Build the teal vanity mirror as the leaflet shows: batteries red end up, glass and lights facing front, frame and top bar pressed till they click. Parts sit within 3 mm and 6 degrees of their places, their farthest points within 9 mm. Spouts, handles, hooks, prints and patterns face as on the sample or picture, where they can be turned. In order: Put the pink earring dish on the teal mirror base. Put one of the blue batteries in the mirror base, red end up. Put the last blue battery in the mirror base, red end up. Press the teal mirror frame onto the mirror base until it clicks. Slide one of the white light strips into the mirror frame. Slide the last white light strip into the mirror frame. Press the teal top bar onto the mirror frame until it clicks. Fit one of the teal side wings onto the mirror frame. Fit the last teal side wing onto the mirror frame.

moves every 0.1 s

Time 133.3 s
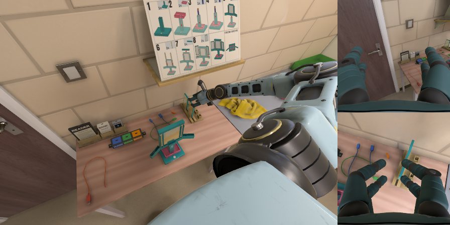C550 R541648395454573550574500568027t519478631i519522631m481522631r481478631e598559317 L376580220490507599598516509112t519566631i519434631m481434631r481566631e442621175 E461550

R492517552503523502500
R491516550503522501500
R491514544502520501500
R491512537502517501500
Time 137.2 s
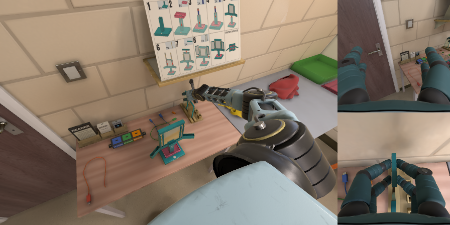C550 R536665422475571566593500536001t519492630i519509631m481509631r481492631e576587325 L376580220490507599598516509112t519566631i519434631m481434631r481566631e442621175 E461550

Re500513492
Re499520488
R500500499e497524486
Re495525485
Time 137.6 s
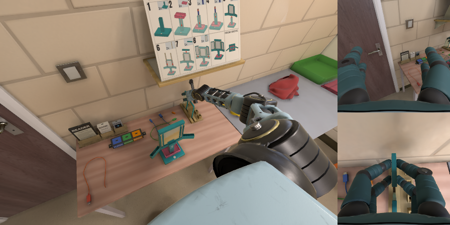C550 R535665421475571566593500536001t519492630i519509631m481509631r481492631e576591322 L376580220490507599598516509112t519566631i519434631m481434631r481566631e442621175 E461550

Re492527485
Re490527484
R502499499e486528483
Re482528483
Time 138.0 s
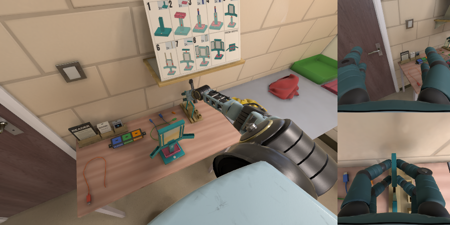C550 R535665422475571566593500536001t519492630i519509631m481509631r481492631e574599318 L376580220490507599598516509112t519566631i519434631m481434631r481566631e442621175 E461550

Re478528483
Re474526484
R501498498501499500500e476522487
R499495498501497500500
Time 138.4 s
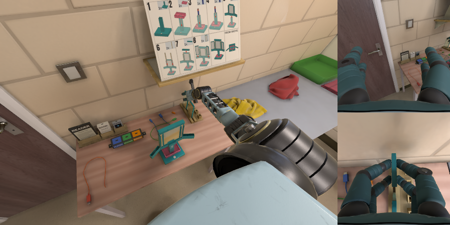C550 R536665422474571566593500536001t519492630i519509631m481509631r481492631e567607313 L376580220490507599598516509112t519566631i519434631m481434631r481566631e442621175 E461550

R495490496502494500500
R491484493503491501500
R487479488504488502500
R485473481505484503500
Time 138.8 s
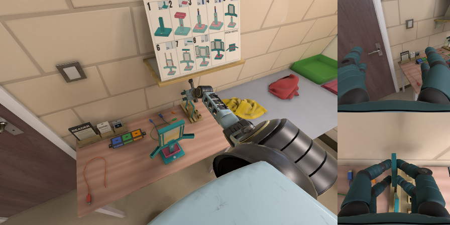C550 R533661420469569565590500544001t519492630i519509631m481509631r481492631e567609310 L376580220490507599598516509112t519566631i519434631m481434631r481566631e442621175 E461550

R486472472505480503500
R489471462504477502500
R493471453503475502500
R498473446502474502500
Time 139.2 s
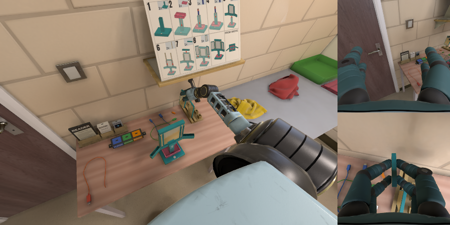C550 R529653410454565560579499562001t519492630i519509631m481509631r481492631e577609304 L376580220490507599598516509112t519566631i519434631m481434631r481566631e442621175 E461550

R502476441501473501500
R505479438500473500500
R507481437499473499500
R507483437499473498500
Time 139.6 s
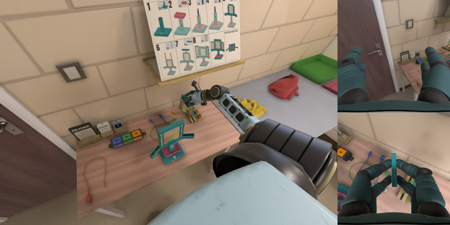C550 R530646392439565546559498581001t519492630i519509631m481509631r481492631e588606295 L376580220490507599598516509112t519566631i519434631m481434631r481566631e442621176 E461550

R508483437498473498500
R507484438498473497500
R507484439498473497500
R505485440499474497500
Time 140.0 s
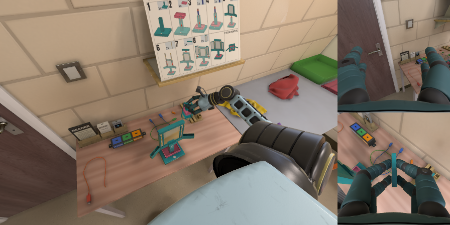C550 R531642375432567529538498593001t519492630i519509631m481509631r481492631e596603286 L376580220490507599598516509112t519566631i519434631m481434631r481566631e442621176 E461550

R504485443499476497500
R503486448499478497500t500525484i500460465
R502487454499481498500
R501490460499483498500
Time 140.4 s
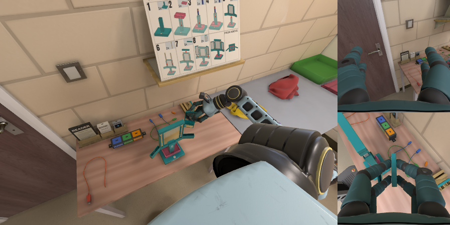C550 R533637358430570512514497599001t519492630i519509631m481509631r481492631e600600280 L376580220490507599598516509112t519566631i519434631m481434631r481566631e442621176 E461550

R500493467499486499500
R499496474499489499500
R499498482
R499499489
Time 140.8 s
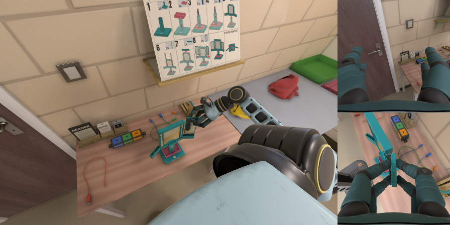C550 R533635348430571502499497600001t519492630i519509631m481509631r481492631e601598276 L376580220490507599598516509112t519566631i519434631m481434631r481566631e442621176 E461550

R500499495500498500500
hold
hold
R500500499
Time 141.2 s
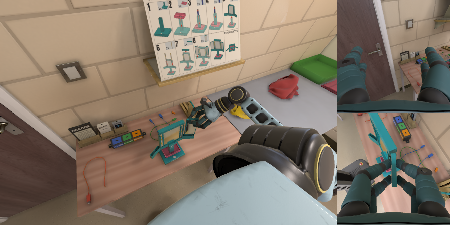C550 R532635346430571500497497600001t519492630i519509631m481509631r481492631e601598276 L376580220490507599598516509112t519566631i519434631m481434631r481566631e442621176 E461550

hold
hold
hold
hold
R499500499
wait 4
R500500500
R499502501499500500500
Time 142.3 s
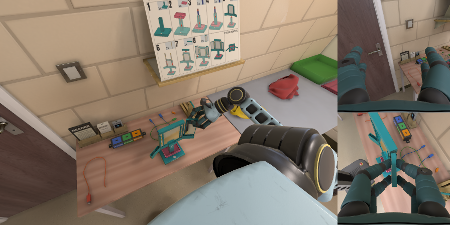C550 R532635346430571500497497600001t519492630i519509631m481509631r481492631e601598276 L376580220490507599598516509112t519566631i519434631m481434631r481566631e442621176 E461550

R499503501
R498504501
R498505501
R498506500
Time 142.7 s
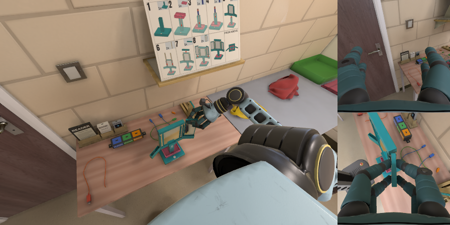C550 R531636346430571499497498600001t519492630i519509631m481509631r481492631e601599277 L376580220490507599598516509112t519566631i519434631m481434631r481566631e442621176 E461550

R499507500
R500507500
R500507500
R500507499
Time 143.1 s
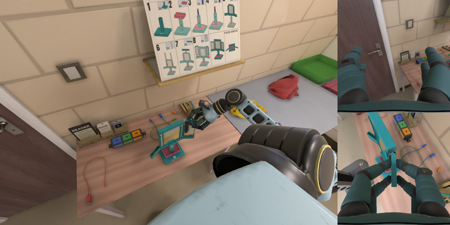C550 R531639346430571499497498600001t519492630i519509631m481509631r481492631e600599277 L376580220490507599598516509112t519566631i519434631m481434631r481566631e442621176 E461550

R500507499
R500507499
R501507499
R500507500
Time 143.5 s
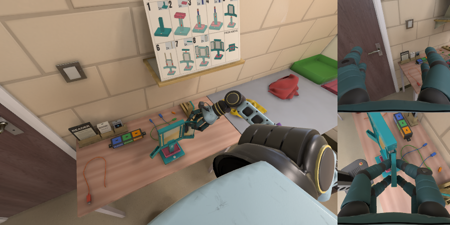C550 R531641346430571499497498600001t519492630i519509631m481509631r481492631e600600277 L376580220490507599598516509112t519566631i519434631m481434631r481566631e442621176 E461550

R500507500
R500507500
Rt500515493i500474484m500475485r500525485
Rt500501499i500497499m500497499r500502499
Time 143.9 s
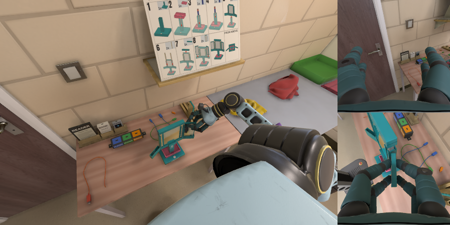C550 R531643346430571499497498600001t519491630i519509631m481509631r481491631e600600277 L376580220490507599598516509112t519566631i519434631m481434631r481566631e442621176 E461550

Rt500498500i500502500m500502500r500498500
Rt500496500i500504500m500504500r500496500
Rt500493500i500507500m500507500r500493500
Rt500492500i500508499m500508499r500492499
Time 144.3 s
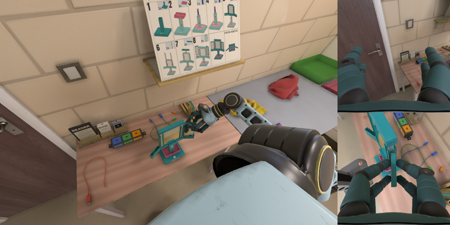C550 R531643346430571499497498600010t519487630i519513631m481513631r481487631e600600277 L376580220490507599598516509112t519566631i519434631m481434631r481566631e442621176 E461550

Rt500495501i500506500m500506500r500494500
Ri500503500m500503500r500497500
hold
hold
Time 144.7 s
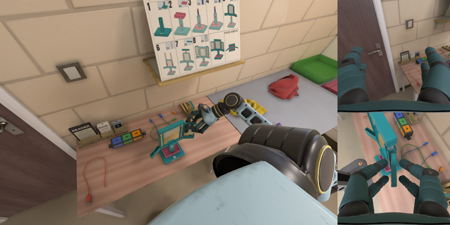C550 R531643346430571499497498600020t519482631i519518631m481518631r481482631e600600277 L376580220490507599598516509112t519566631i519434631m481434631r481566631e442621176 E461550

hold
hold
hold
R502493499
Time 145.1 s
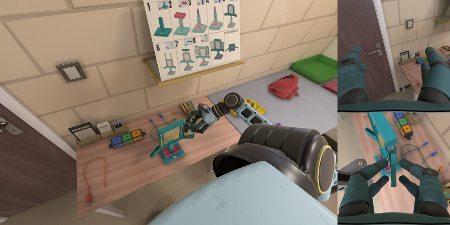C550 R531643346430571499497498600020t519482631i519518631m481518631r481482631e600600277 L376580220490507599598516509112t519566631i519434631m481434631r481566631e442621176 E461550

R504487499500501500500
R507478499500502499500
R510474500499504499500
R517475503499509498500
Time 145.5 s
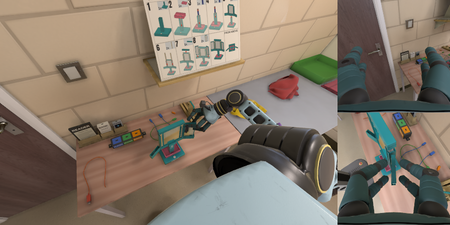C550 R533638346430572500499498600020t519482631i519518631m481518631r481482631e601599276 L376580220490507599598516509112t519566631i519434631m481434631r481566631e442621176 E461550

R523479507499514497500t500496500i500504500m500504500r500496500
R526485514500519496500
R526489520500522496500
R522495526499524496500e503496497
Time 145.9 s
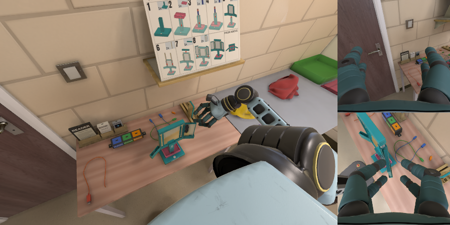C550 R540633350434574512516499599027t519478631i519522631m481521631r481478631e602598272 L376580220490507599598516509112t519566631i519434631m481434631r481566631e442621176 E461550

R517499531499525496500
R512504536498525495500
R509508539498526495500
R505514542498525495500
